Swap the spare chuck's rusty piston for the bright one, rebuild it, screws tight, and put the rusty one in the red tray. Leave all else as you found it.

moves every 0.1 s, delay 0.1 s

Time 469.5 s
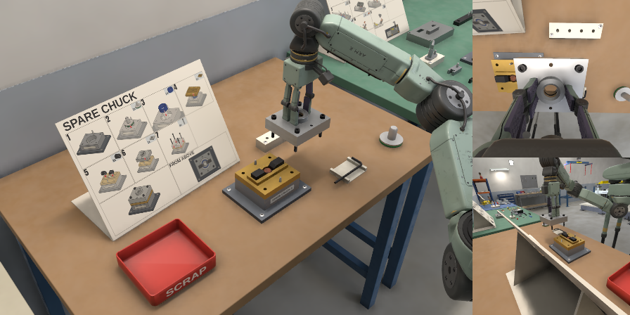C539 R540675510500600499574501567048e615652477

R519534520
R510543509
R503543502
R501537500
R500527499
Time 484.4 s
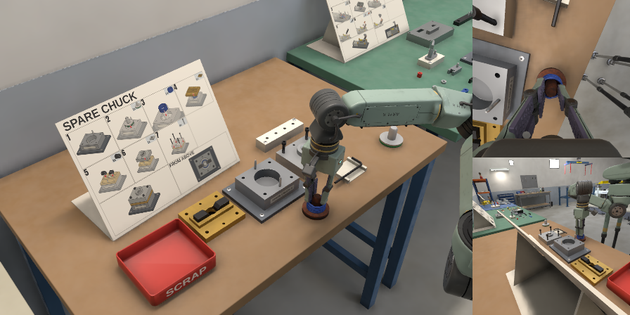C539 R549707468500600500584500445022e638658477

R500500500500500500516
hold
hold
hold
hold
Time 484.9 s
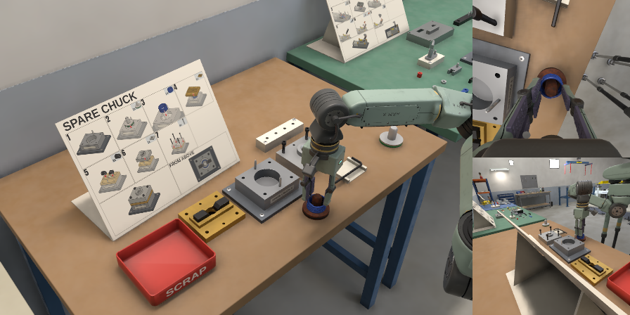C539 R549707468500600500584500445039e638658477

hold
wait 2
R502491503
R506483507500499500500
R517484519500498500500
R529491532500497500500
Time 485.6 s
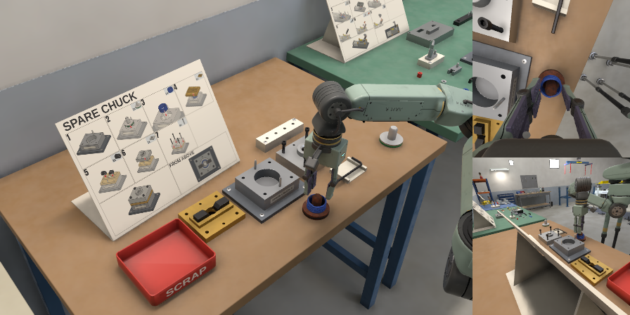C539 R551703470500600500584500446039e639657476

R536496540500496500500
R538499543500495499500
R539500545500495499500
R539501545500496500500e526499486
R540501545501496500500e524491483
